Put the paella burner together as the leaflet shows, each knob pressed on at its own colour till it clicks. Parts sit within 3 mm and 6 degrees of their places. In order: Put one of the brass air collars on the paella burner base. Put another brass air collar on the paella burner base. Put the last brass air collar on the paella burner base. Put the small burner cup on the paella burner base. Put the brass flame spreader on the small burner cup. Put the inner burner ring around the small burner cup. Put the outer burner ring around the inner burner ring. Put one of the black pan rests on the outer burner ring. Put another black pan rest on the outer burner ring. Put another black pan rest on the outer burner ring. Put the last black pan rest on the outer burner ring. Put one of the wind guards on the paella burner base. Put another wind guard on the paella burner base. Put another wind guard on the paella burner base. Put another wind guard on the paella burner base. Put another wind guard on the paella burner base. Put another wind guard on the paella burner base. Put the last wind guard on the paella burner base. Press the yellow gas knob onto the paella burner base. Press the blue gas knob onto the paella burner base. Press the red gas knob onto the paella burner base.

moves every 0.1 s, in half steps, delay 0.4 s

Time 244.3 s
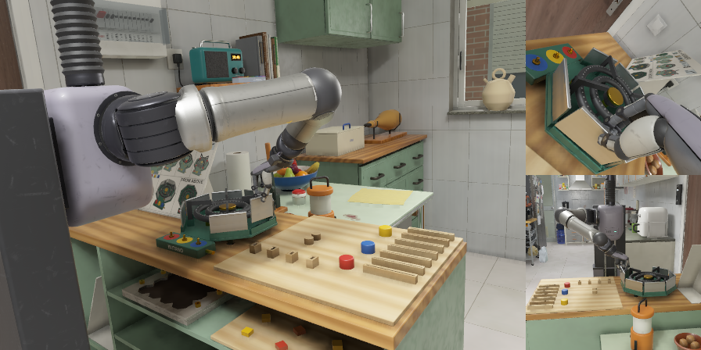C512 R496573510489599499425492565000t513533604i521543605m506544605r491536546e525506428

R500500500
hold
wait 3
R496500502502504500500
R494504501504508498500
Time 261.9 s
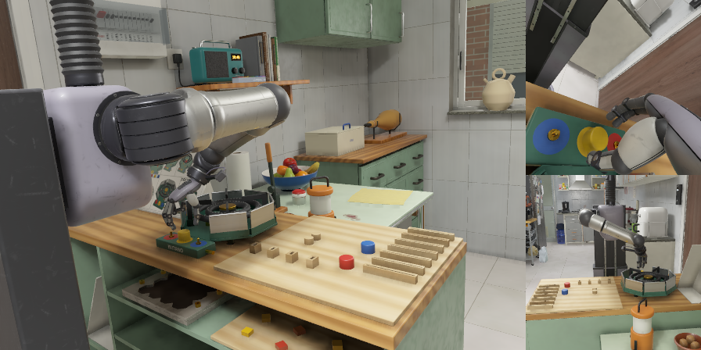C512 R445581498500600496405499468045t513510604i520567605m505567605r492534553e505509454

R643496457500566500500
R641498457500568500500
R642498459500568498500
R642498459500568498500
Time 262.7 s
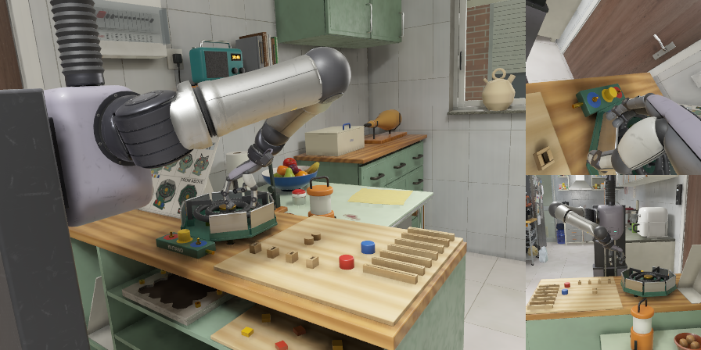C512 R487570486499600499406499534044t513511604i520567605m505567605r492534555e527499416

R642514459500568498500
R640520459500566498500
R640528461500566498500
R634540462500564498500
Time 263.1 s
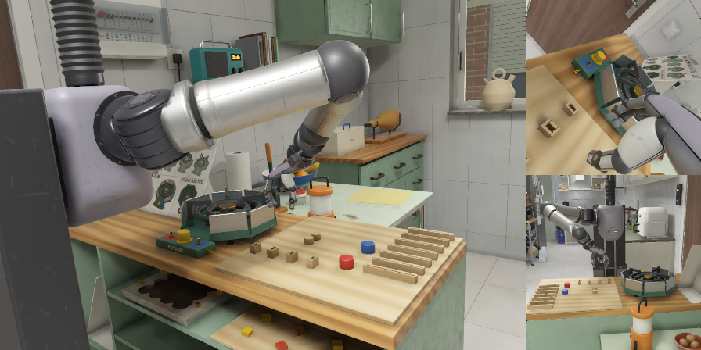C512 R511570480499600500426499567044t513511604i520567605m505567605r492534555e530499398

R624552465500560498500
R601558471500548498500
R570556480500534496500
R539546488
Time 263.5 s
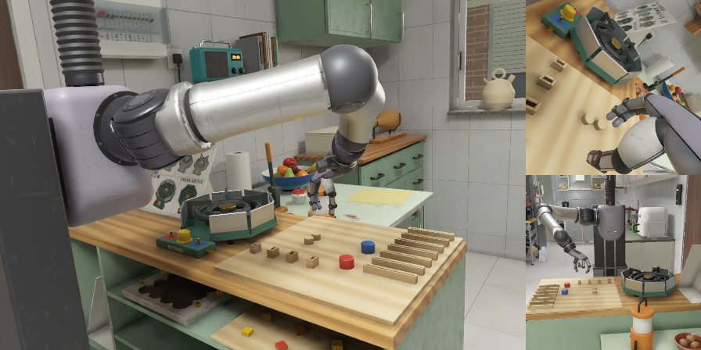C512 R535573473499600500458499591044t513511604i520567605m505567605r492534555e529502387

R516526495498508498500
R504510498
hold
hold
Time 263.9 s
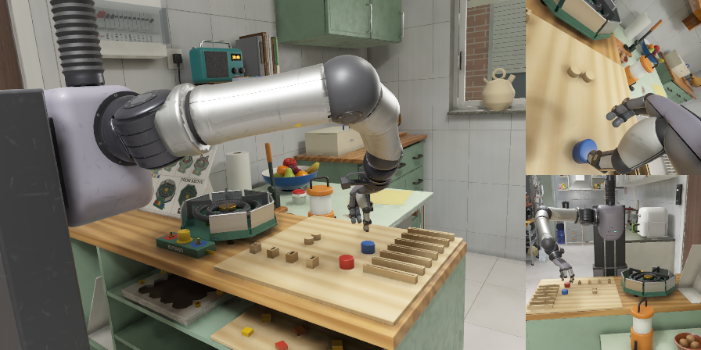C512 R554582468500600501487499599044t513511604i520567605m505567605r492534555e529505386

hold
hold
hold
R496498502
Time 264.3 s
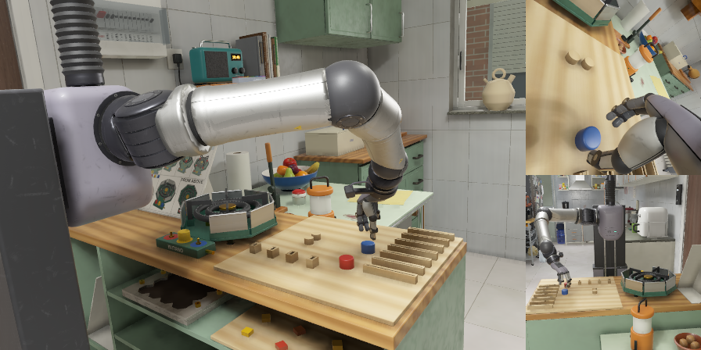C512 R556586467500600500490500600044t513511604i520567605m505567605r492534555e530507387

hold
R496498502
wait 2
R498508502
R498518500
R498530500
R498538500
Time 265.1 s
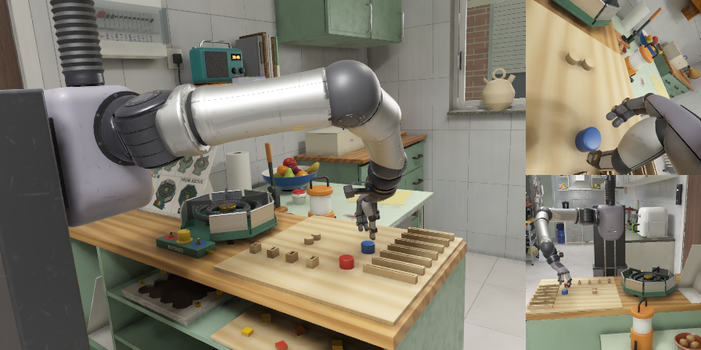C512 R556586467500600500490500600044t513511604i520567605m505567605r492534555e530506387

R496538500
R498532502502502500500
R498520500
hold
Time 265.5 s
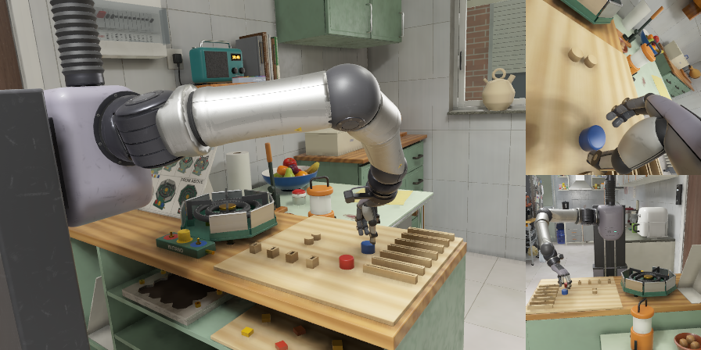C512 R556589467500600500490500600044t513511604i520567605m505567605r492534555e530508388

hold
hold
hold
Rt500509500i500492500m500492500
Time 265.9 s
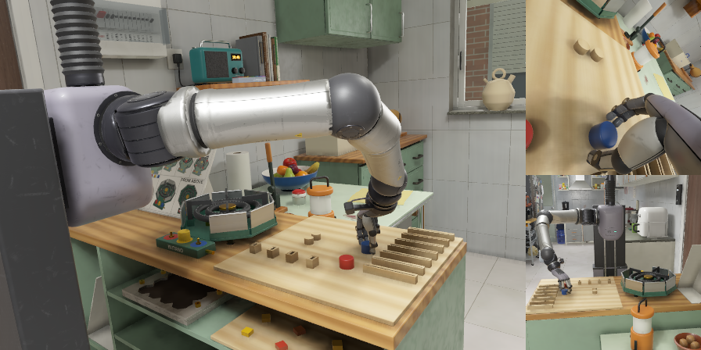C512 R556595467500600500491500600044t513511604i520567605m505567605r492534555e530511390

Rt500512500i500488500m500488500
Rt500512500i500488500m500488500
Rt500504500i500498500m500499500
Rt501517495i499494498m500494497r500500498
Rt503532487i498486495m499487494
Rt505538481i498480493m499482492r500500497
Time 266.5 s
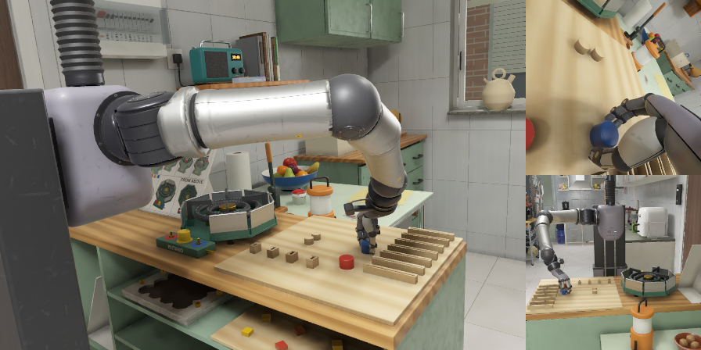C512 R556595467500600501491499600032t513517604i520561605m505561605r492534555e530511390

Rt505535482i498480492
R496488502500498500500t505536482i497477492m500479491r500500498
R492468503500496500500i496476491r500500498
R473448508500486500500r500500498
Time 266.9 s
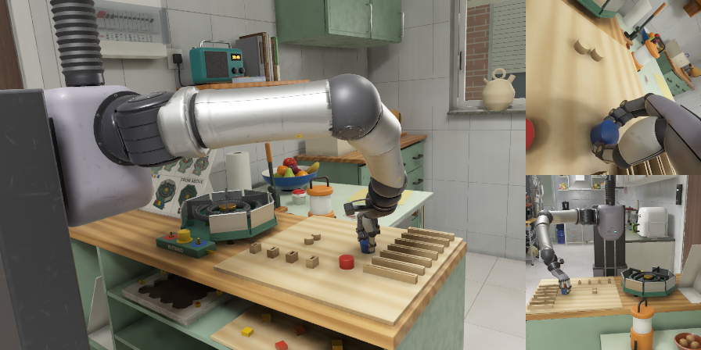C512 R556595467500600501491499600023t513522604i520558605m505558605r492534554e530511390

R441434513500472500500t505534483i496479492m499481491r500500498e494476477
R408432520500454500500t505530486i496482494m498484493r500500498
R383438525500442500500t504527489i496484495m498486494r500501498
R371450528498434500500t504525490r500501498
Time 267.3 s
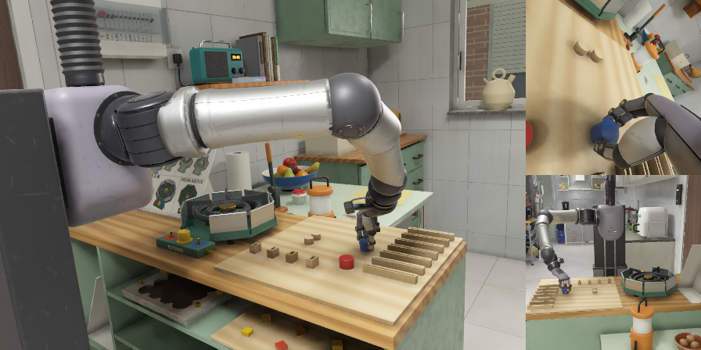C512 R556593467500600501490499599022t513523604i521558605m506557605r492534551e530510389

R365462532498430500500t504524491i497484495m500487495
R363474531498430500500r500501499
R363480531500430502500r500501499
R361486529500430502500t502526490i498483495
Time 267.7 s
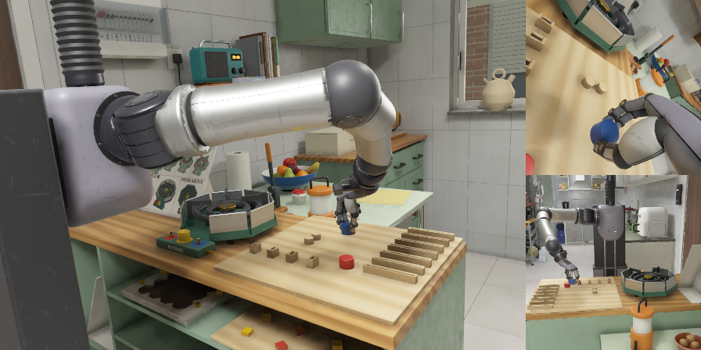C512 R543583470500600501468499595022t512523604i521558605m505557605r492534549e530506387

R363492529500430502500t502528488i498482494m500486494
R363496529500430500500t502529488e498500584
R363500531500430500500
R361502531500430500500
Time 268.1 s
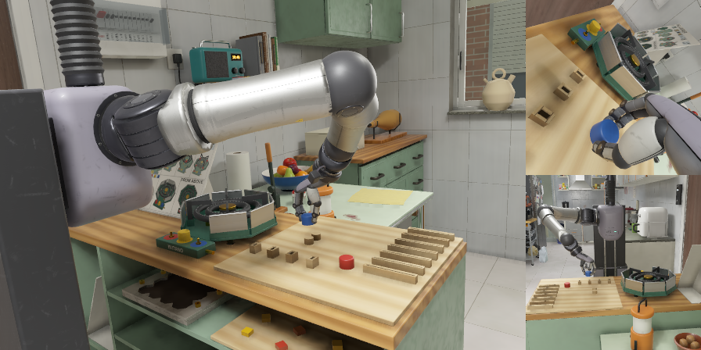C512 R521578475500600500433500575022t514522604i520558605m504556605r492536547e530503393

R361504531500430502500
R361506529500430502500
R363510529500430502500
R365514530500432500500
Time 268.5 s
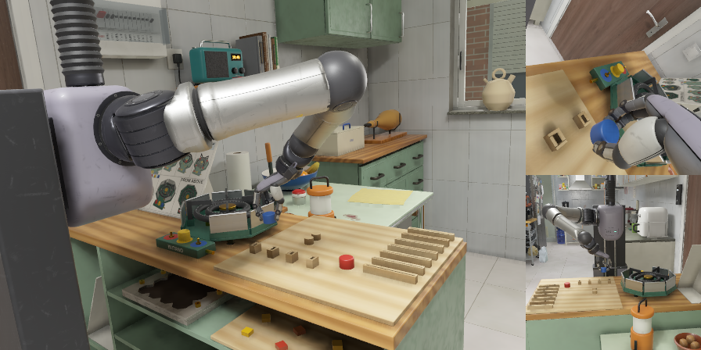C512 R498577480500600500409500542022t513523604i520558605m504556605r492536547e530502407

R371520528500434500500e439528615
R391526524500446500500
R422534515502462502500
R455530508502478502500
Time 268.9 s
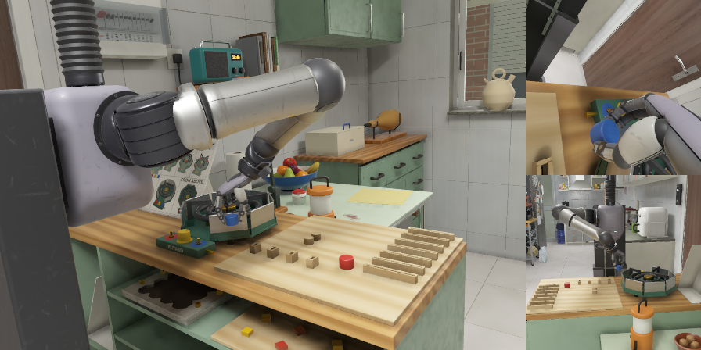C512 R475578485500600500400500501022t513523604i520558605m504556605r492536547e525503427

R480520502
hold
hold
hold
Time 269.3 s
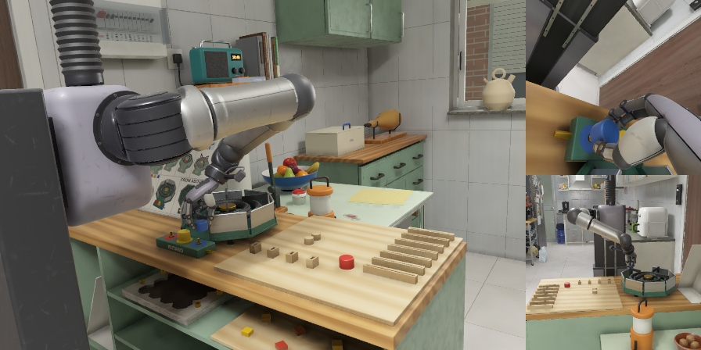C512 R456582489500600499405500469022t513523604i520558605m504556605r492536547e515508444

R498498500
hold
hold
hold
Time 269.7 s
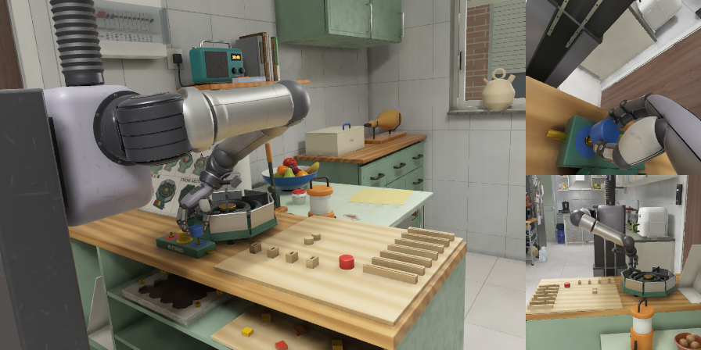C512 R454585490499600500407499464022t513523604i520558605m504556605r492536547e513510446

R500500498
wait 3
R498498500
hold
hold
R500500504496500500500
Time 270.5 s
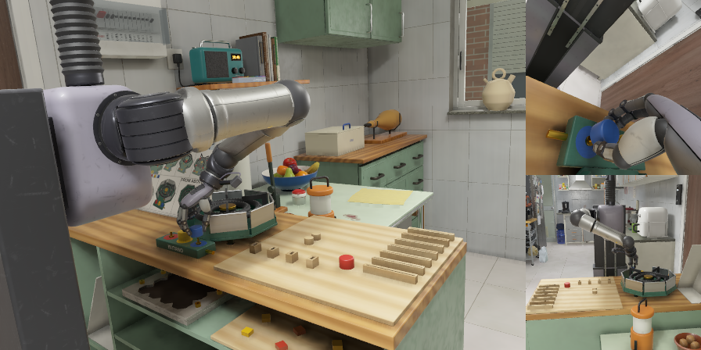C512 R454585489499600500407499465022t513523604i520558605m504556605r492536547e513510446

R499502506492500499500
R499506506
R500510504
R500512502498500500500
R500512500
R498512500
R498512500i497481493
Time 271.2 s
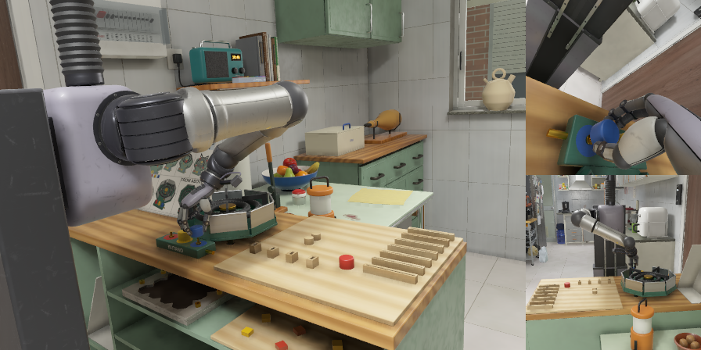C512 R454585490499600497407498465022t513523604i520558605m504556605r492536547e512510447

R498512500
R498512500
R498512500
R498510500m501485493
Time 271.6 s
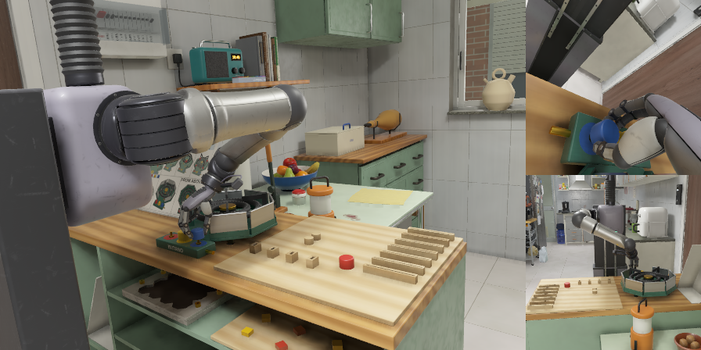C512 R454587490499600496407498465022t513523604i520558605m504556605r492536547e511512448

hold
hold
hold
R500508498
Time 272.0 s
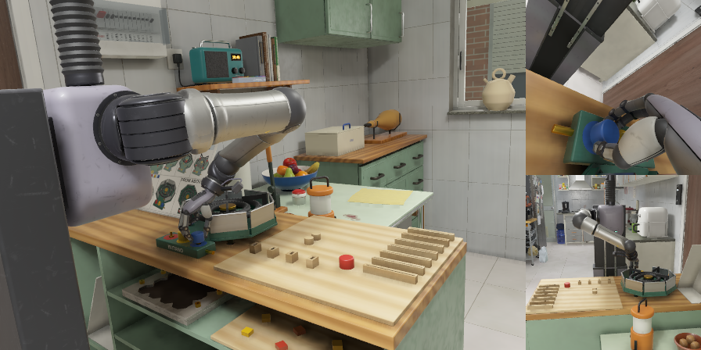C512 R454590490499600496407498464022t513523604i520558605m504556605r492536547e511513448

R500512498
R500516498
R500518500t503531487m499486494
R500520500
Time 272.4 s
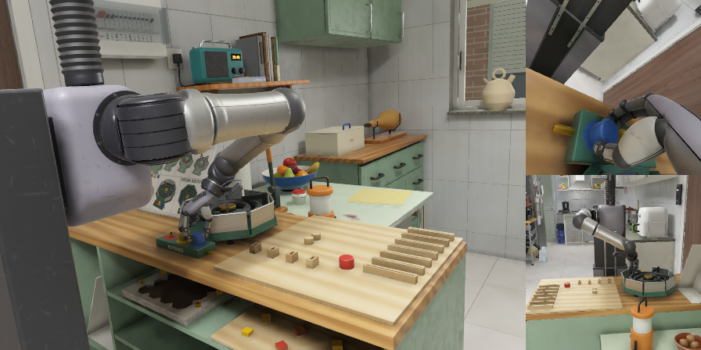C512 R454590490499600496407498465022t513522604i520557605m506556605r492536547e511513448

R500520500t504533485i498483494m499485493
R500520500
R500518500t505534484
R500510500
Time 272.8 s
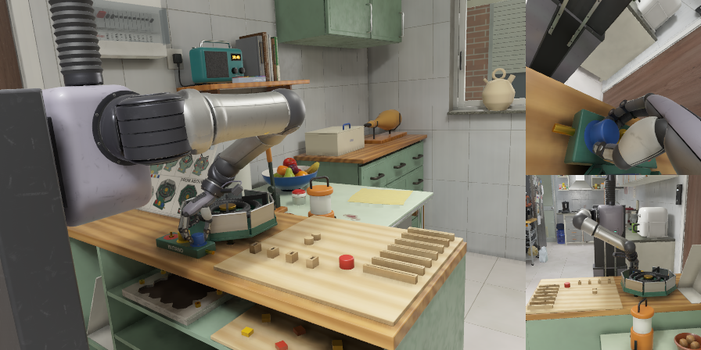C512 R454591490499600496407498465022t513522604i520557605m505556604r492536547e511514449

R500504500
R500498500
R500494498
R500494498
R500494498
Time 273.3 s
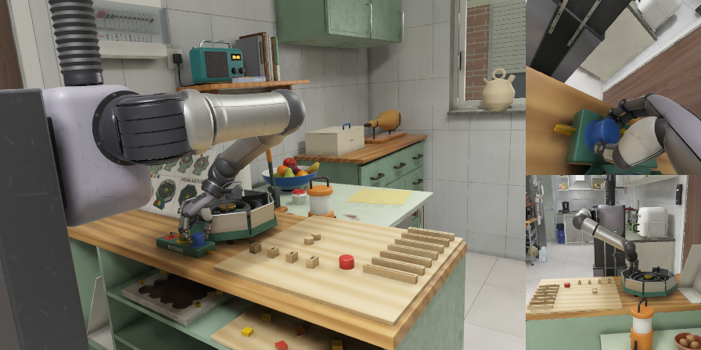C512 R454591490499600496406498465021t512522604i522557604m505556604r492536547e511514449

Rt504532485m499484493
hold
Rt504531486m500485493
hold
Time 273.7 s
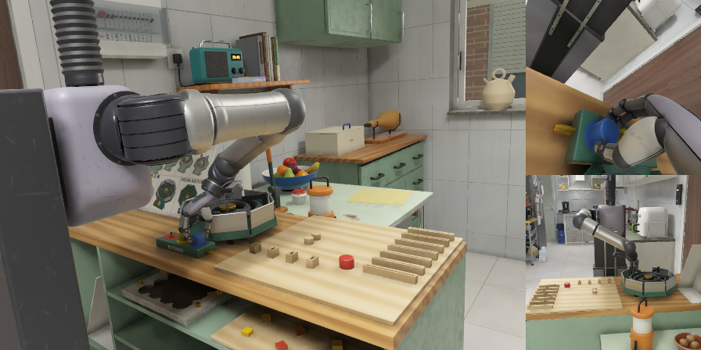C512 R454591490499600496406498465021t513523604i522557605m505556604r492536547e511514448

Rt502517495i498491498m500492497
R500496498t499500500i499500500m499500500
Rt500499500i500501500m499501500
Rt500498500i500503500m500503500
R498494500t500497500i501503500m500503500
R498492500t500491500i500508500m500508500r500499502
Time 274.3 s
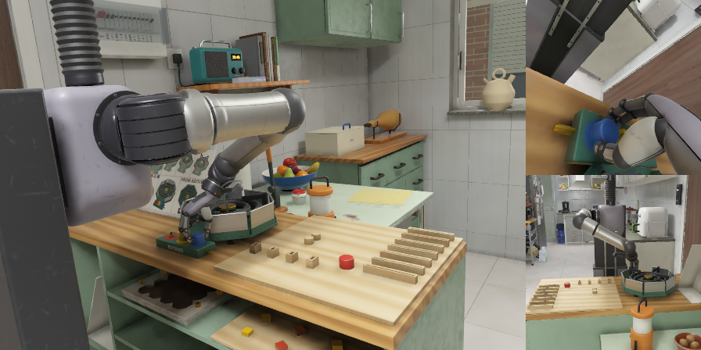C512 R454590490499600496406498465022t512522604i522558605m505556605r492536547e511513448

R498484500t501490500i499509500m501510500r500499504
R498476498t501493500i498505500m501506500r500499504
R502470496r500499505
R507468495500502500500r500499504
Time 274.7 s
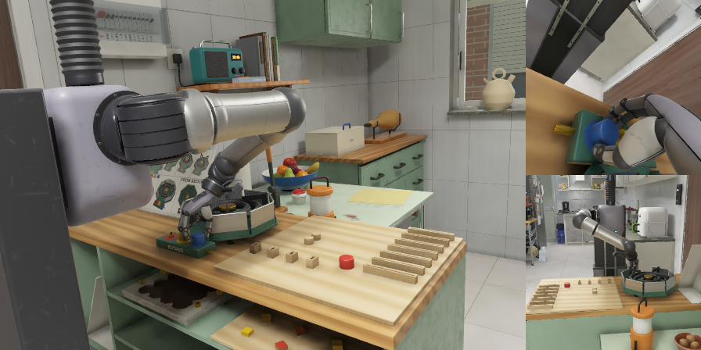C512 R454590490499600496407498465029t512519604i522561605m504560605r492536547e511513448

R517468492500504500500r500499504
R527468486500506500500
R540468480500508500500e532484459
R555468473500510500500
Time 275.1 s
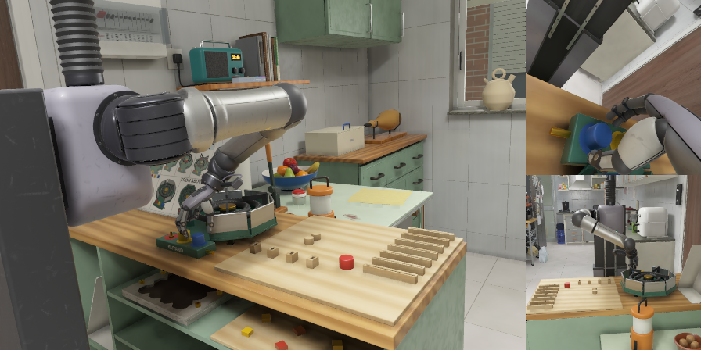C512 R454586490499600496407498465044t512511604i520568605m505568605r492534552e512511448

R570470464500512500500
R584470458500514500500
R597474451500516500500
R607478446502518498500
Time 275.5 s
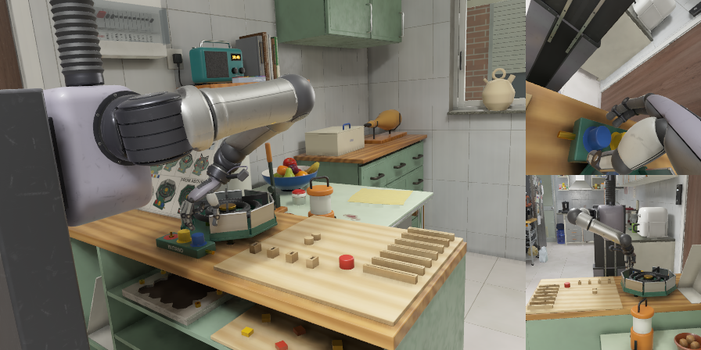C512 R460581488499600496405498468045t513510604i520568605m505567605r492534555e515507443

R614484442502520498500
R620488439502522498500e532498391
R624492437500522500500e526508390
R628496436500524500500
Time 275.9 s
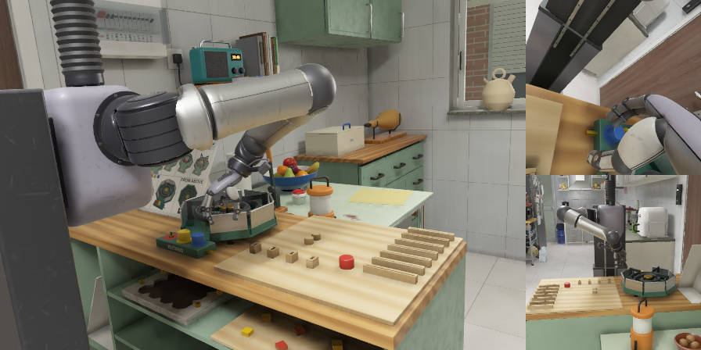C512 R474576481499600497403498476045t513510604i520568605m505567605r492534555e523504431

R628502436500524498500
R628508436500524498500
R628514438500522498500
R628520438500522498500
